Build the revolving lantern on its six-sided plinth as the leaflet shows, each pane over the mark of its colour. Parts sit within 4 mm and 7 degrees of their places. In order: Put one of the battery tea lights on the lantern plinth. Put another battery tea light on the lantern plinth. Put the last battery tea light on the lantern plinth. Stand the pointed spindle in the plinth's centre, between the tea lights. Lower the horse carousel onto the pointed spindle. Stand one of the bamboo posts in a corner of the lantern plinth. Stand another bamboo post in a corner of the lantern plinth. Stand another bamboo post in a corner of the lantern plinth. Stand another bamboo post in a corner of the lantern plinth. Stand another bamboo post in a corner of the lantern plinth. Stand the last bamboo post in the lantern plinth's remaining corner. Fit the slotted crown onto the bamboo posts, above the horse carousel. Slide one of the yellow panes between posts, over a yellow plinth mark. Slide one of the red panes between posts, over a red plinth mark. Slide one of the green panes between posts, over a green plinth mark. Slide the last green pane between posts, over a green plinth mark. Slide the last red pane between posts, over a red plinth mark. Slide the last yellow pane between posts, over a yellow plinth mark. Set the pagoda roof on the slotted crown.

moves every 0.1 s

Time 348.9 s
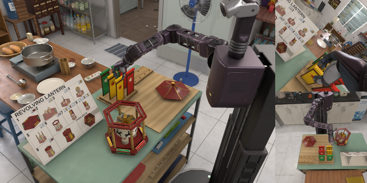C538 R477701546500600500415500553026t513520604i520559605m505559605r492534555l482533550e554649571

R496510533500512500500t500507498i500495499m500496499l500500499
R498512522500509500500t500499500i500501500m500501500r500500501l500500501
R499512512500506500500i500501500
R500508504m500502501
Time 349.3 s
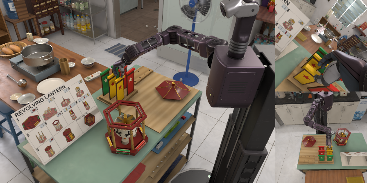C538 R476706555500600499421500562026t513520604i520559605m505559605r492534556l482533550e555651571

hold
R501500499
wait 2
R501504498501500500500t500505500i500496500m500495500
R501508497
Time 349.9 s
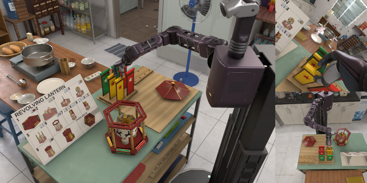C538 R476707555500600500422500562025t513521604i520558605m505558606r492534556l482533550e555651571

R501510498i500495500m500494500
R501508499t500503500i500495500m500494500
R500505500t500503500i500495500m500494500
Rt500503500i500495500m500494500
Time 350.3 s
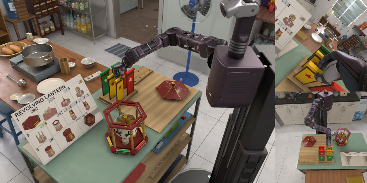C538 R476711555500600500421500562013t513526604i520551605m505550606r492534556l482533550e554653570

R499500500t500504500i500495500m500494500
R499499500t500499500i500495500m500499499
Ri500494500
Rt500505498i499499499m500496498r500500499l500500499
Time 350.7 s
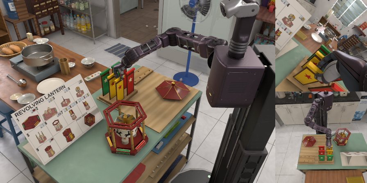C538 R475711555500600500422500562010t513524605i521547606m505548605r492534556l482533550e554653570

Rt501512497i499498498m500494498r500500497l500500498
Rm500495499l501500498
Rt501509498r500500497l501500498
Rt500508498l501500498
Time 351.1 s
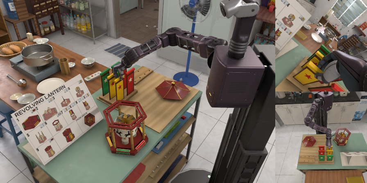C538 R475711555500600500421500562008t513526604i520548605m506547606r492534552l483533547e554653570

Rr500500498l500500498
Rm499496498l501499500
Rl501499500
hold
Rl501499500
hold
Rm500497499
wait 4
R501495499
R501490499
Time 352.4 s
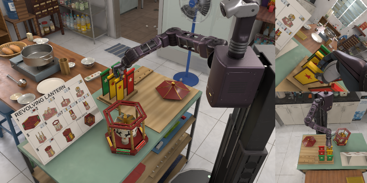C538 R475710555500600500421500562008t513526604i520548605m505547606r492534551l483531547e554653570

R501487499
R501486499
R501483499
R500478498
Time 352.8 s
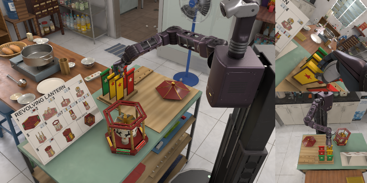C538 R475705555500600500422500562008t513527604i520548605m505547606r492534551l483531547e555651571

R496470492500497500500
R490463485500492500500e492483497
R483463473500488500500e483477491
R477465464500486500500e477474486
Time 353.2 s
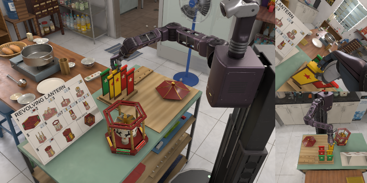C538 R472692550500600500416500555008t513527604i520548605m505547606r492534551l483531547e551645570

R474468457500484500500e474479480
R473471455500482500500e475485479
R475472454500481500500e477487478
R478470453500480501500
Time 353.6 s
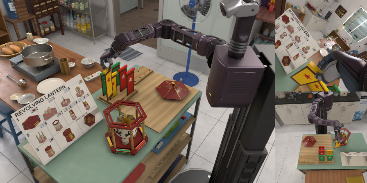C538 R461680532500600500405500533008t513527604i520548605m505547606r492534551l483531547e541637561

R483468453500480501500
R488466452500480500500
R496467451500480500500
R502468449500480500500
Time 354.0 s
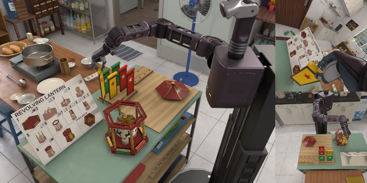C538 R455667514500600500400500505008t513527604i520548605m505547606r492534551l483531547e533632552

R509474448500481500500e491482483
R513479447500482500500e492480483
R517485445500482500500e493482483
R518491446500484500500
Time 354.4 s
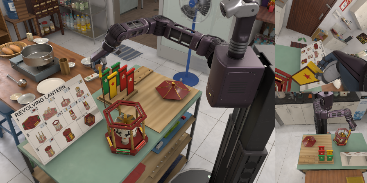C538 R459659493500600501402500479008t513527604i520548605m505547606r492534551l483531547e530625545

R518496452500487500500
R516500459499490500500
R512504471499493500500
R508507482500496500500
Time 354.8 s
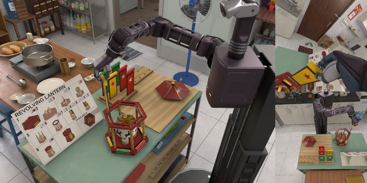C538 R465658476500600500406500465008t513527604i520548605m505547606r492534551l483531547e527624539

R504506491500498500500
hold
hold
hold
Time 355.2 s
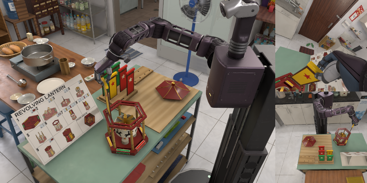C538 R466660474500600500407500463008t513527604i520548605m505547606r492534551l483531547e526625538

R502500498501500501500
R502501497502500503500
R502503497503501504500
R503504497
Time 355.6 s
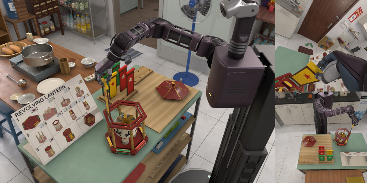C538 R466661474497600502407498464008t513527604i520548605m505547606r492534551l483531547e526625538

R504505497
R503505498501500501500
R502505498
R501505498
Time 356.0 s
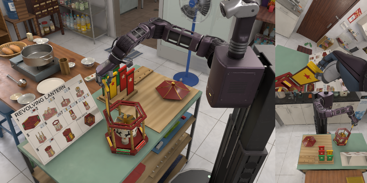C538 R467663474495600504407497464008t513527604i520548605m505547606r492534551l483531547e526626538

R501504498
R501504499
R501504499
R501505499
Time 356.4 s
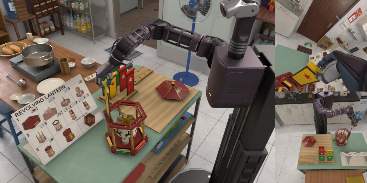C538 R467665473495600504407497464008t513527604i520548605m505547606r492534551l483531547e526627538

R501505499
R502505499
R502503499
hold
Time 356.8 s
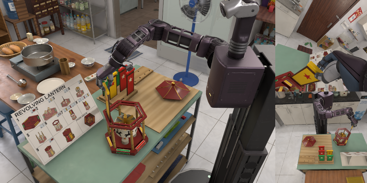C538 R467667474495600504407497464008t513527604i520548605m505547606r492534551l483531547e526628538

hold
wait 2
R501509498
R501520498
R502533498500499500500e499514502
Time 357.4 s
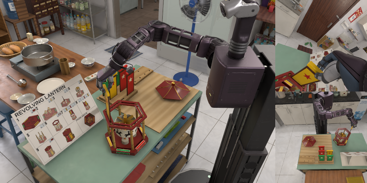C538 R467671473495600504407497464008t513527604i520548605m505547606r492534551l483531547e525630538

R502542499
R502549498499498500500
R502550498
R502548498
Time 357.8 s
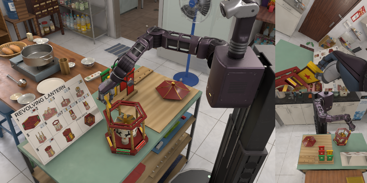C538 R467689473496600503408497462008t513527604i520548605m505547606r492534551l483531547e525640539

R502543498500499500500
R502535498e499517496
R502524498500499500500
R502512499
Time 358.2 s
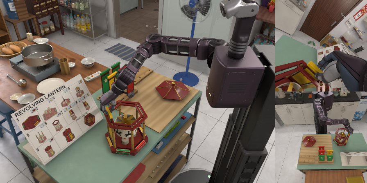C538 R467704473496600503408497461008t513527604i520548605m505547606r492534551l483531547e525647538

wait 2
R501499499
hold
R501500499
R501501500501500500500
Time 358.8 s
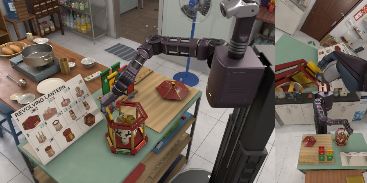C538 R468705473496600503408497461008t513527604i520548605m505547606r492534551l483531547e525648538

R501502500
R501502499
R501503499
R501504499
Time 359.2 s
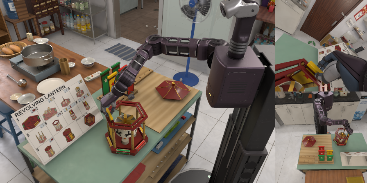C538 R468706473496600503408498461008t513527604i520548605m505547606r492534551l483531547e525649538

R501505499
R501505499
R501506499
R501506499
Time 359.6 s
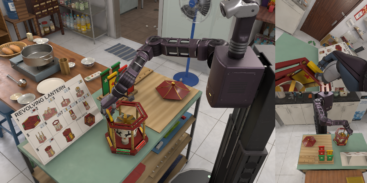C538 R467708473496600503408497461008t513527604i520548605m505547606r492534551l483531547e525650538

R501506498
R501505498
hold
hold
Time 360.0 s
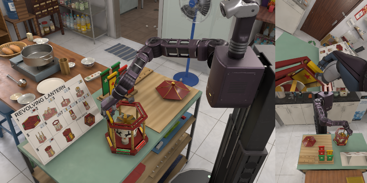C538 R468710473496600503408497461008t513527604i520548605m505547606r492534551l483531547e525651537

Rl500499501
Rt500504499i500499499m500498499
Rt500499500i500501500m500501500l500501500
R500499499t500497500i500502500m500502500l500501499
R500498499t500496500i500504500m500504500
R501493498t500491500i500510500m500512500r500500501l500500501
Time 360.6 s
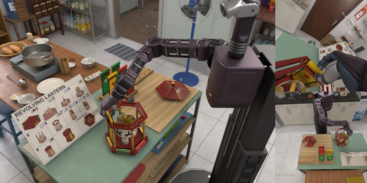C538 R467710473496600503408498461015t513523604i520551605m505551606r492534551l483531547e525651537

R502488499t500495500m500510499r500500502l500501502
R503487505500501500500l500501502
R504489513500503500500r500500502l500501502
R507489526500506500500r500500502
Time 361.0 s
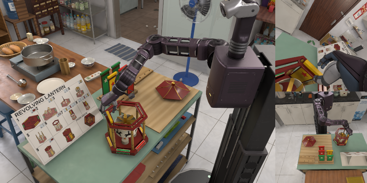C538 R468706477496600503407497463028t513519604i520559605m505560605r492534554l482532549e526649540

R511489537500509499500
R513489547500513499500r500500501e521491535
R514490552499515499500r500500501e523491534
R514491554499517500500e527493535
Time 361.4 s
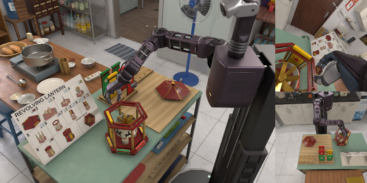C538 R473702496497600503402498481028t513519604i520559605m505560605r492534555l482532550e534646553

R514492555500518500500e528496532
R513494555500519499500e529495530
R513496555500519499500
R512501555499520499500
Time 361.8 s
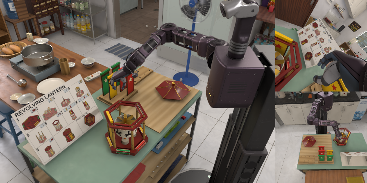C538 R478700519499600503400498507028t513519604i520559605m505560605r492534555l482532550e545644565

R511504554499520500500
R512506554500520500500
R513506555500520500500e528500517
R514506556500519499500e527498515
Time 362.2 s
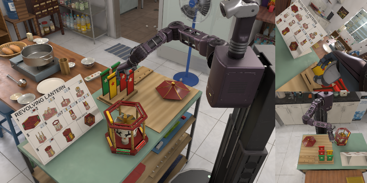C538 R483702541499600501406499534028t513519604i520559605m505560605r492534555l482532550e557645573

R515506554500518499500e527496514
R515506555500517500500
R514505552499516500500
R513505547499513500500
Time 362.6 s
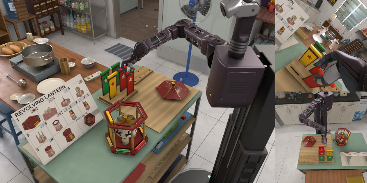C538 R489705563500600500417500555028t513519604i520559605m505560605r492534555l482532550e567644578

R511505538500510500500
R507505527501506500500
R505505518501504500500
R503503508500502500500
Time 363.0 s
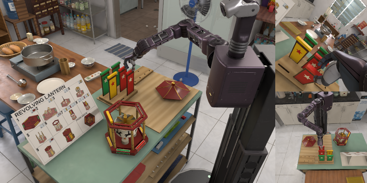C538 R491707574500600500421500562028t513519604i520559605m505560605r492534555l482532550e572645580

hold
R500499499
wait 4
R500499498
hold
hold
hold
R500504499t500505500i500496500m500496500
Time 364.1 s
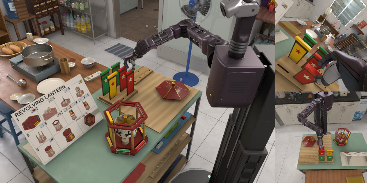C538 R491707574500600500422500562028t513519604i520559605m505560605r492534555l482532550e573645580

R501509499
R501511498t500505500i500496500m500496500
R501509499t500504500i500496500m500496500
R500505499t500504500i500496500m500496500
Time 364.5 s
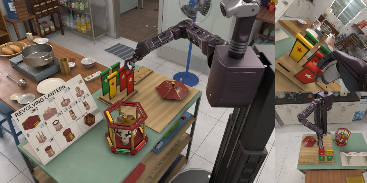C538 R491711574500600500422500562017t513525604i520554605m505555605r492534555l482532550e572646579

R499502500t500504500i500496500m500496500
R499500500t500504500i500495500m500496500
R499499500t500504500i500495500m500496500
Rt500499500i499500500m500495500
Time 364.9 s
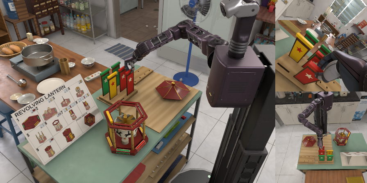C538 R491711574500600500422500562010t513528605i521550606m505550605r492534555l482532550e571646579

Rt500503499i499499500m500499500
Rt500509498i499497499m500499499r500500499l500501499
Rt501511497i499496498m500499498r500500497l501500498
Ri499495498m500497498l501500498
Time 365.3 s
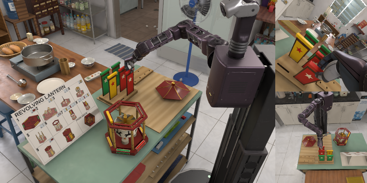C538 R491711575500600500422500562008t513529605i520550606m505550605r492534554l482533549e571646579

Rm500495498r500500498l500500498
Rt501507498r500500498l500500498
Rl501499500
Rm499496499l501499500
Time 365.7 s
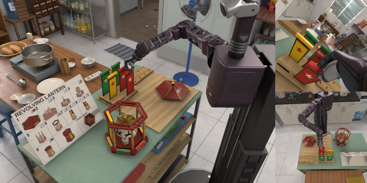C538 R491711574500600500422500562008t513529605i520549605m506550605r492534551l483532547e571646579

Ri500496499
Rl501499500
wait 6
R500495499
R500490499
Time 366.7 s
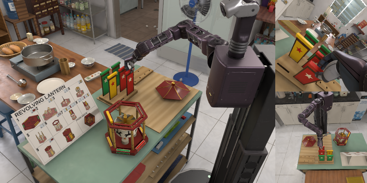C538 R491711575500600500422500562008t513529605i520550605m505550605r492534551l483531547e571646579

R501486499
R501486498
R501484498
R500482498
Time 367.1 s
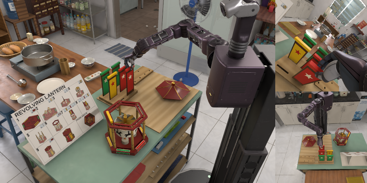C538 R491705574500600500422500562008t513529605i520550605m505550605r492534551l483531547e573645580

R498481494
R495481488
R491477477
R487472466e480492494
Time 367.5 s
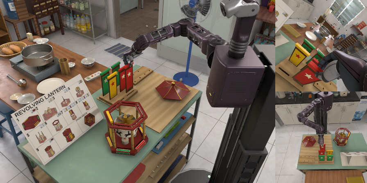C538 R489697570500600500422500562008t513529605i520550605m505550605r492534551l483531547e571643579

R484469457e473489491
R482467454e469486486
R482467453e467479483
R483467453e469469481
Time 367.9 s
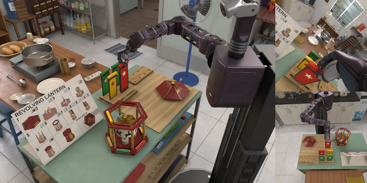C538 R482685553500600500422500562008t513529605i520550605m505550605r492534551l483531547e559637574

R484467453e469461476
R485466452e471457472
R487467452e474456468
R488467450e477456464
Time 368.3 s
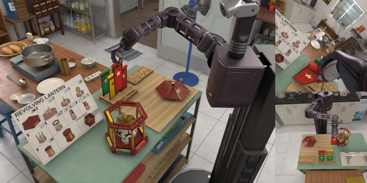C538 R475672534500600500422500562008t513529605i520550605m505550605r492534551l483531547e546621563

R489470449e480456459
R491473447e482458454
R493478445e486460450
R496484445e489466450
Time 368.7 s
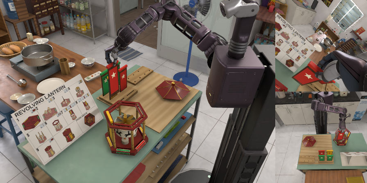C538 R471661513500600500422500562008t513529605i520550605m505550605r492534551l483531547e539604544

R498490450e491475455
R500496457e493483461
R501502470e495491472
R501504480
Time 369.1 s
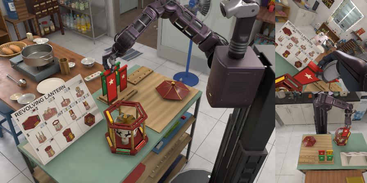C538 R471659496500600500422500562008t513529605i520550605m505550605r492534551l483531547e536596528

R501503490
hold
hold
hold
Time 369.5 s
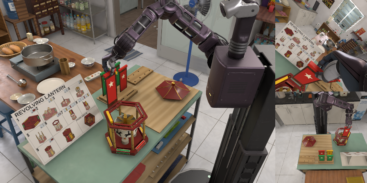C538 R470660494500600500422500562008t513529605i520550605m505550605r492534551l483531547e535596526

R502500498
hold
R502502498501500501500
R502503497
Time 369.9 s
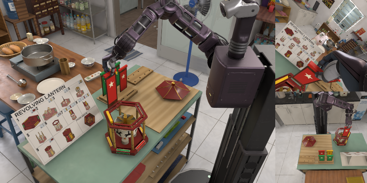C538 R471660494500600500422500562008t513529605i520550605m505550605r492534551l483531547e535596526

R503505497501501501500
R503505497501501500500
R502505498
R501505498501500500500
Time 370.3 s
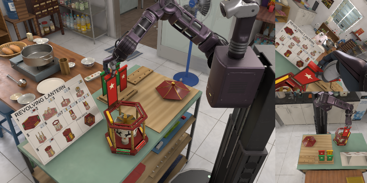C538 R471663493500600501422499563008t513529605i520550605m505550605r492534551l483531547e534597525

R501505499
R501505499
R501505499
R501504498
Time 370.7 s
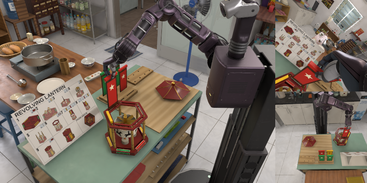C538 R471665493499600502422498563008t513529605i520550605m505550605r492534551l483531547e533598525

R501504498
R501505498
R501505499
hold
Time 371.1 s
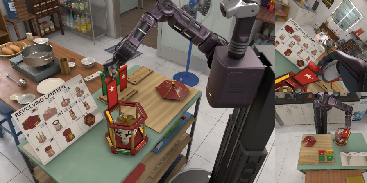C538 R471667493499600502422498563008t513529605i520550605m505550605r492534551l483531547e533599525

hold
hold
R502499498
R502500498
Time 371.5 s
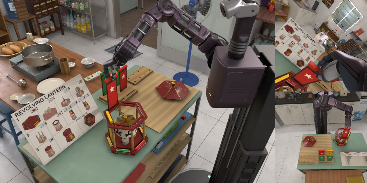C538 R471667493499600502422498563008t513529605i520550605m505550605r492534551l483531547e533599525

R501507498
R501517499
R501530499
R501539499500499500500e488518496
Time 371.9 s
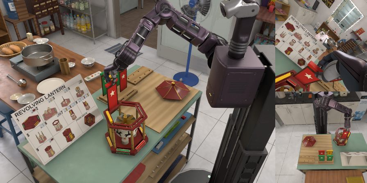C538 R471676493500600502422498563008t513529605i520550605m505550605r492534551l483531547e531602525

R500547499e487521495
R500549499e485528496
R501548499e485536501
R501545499
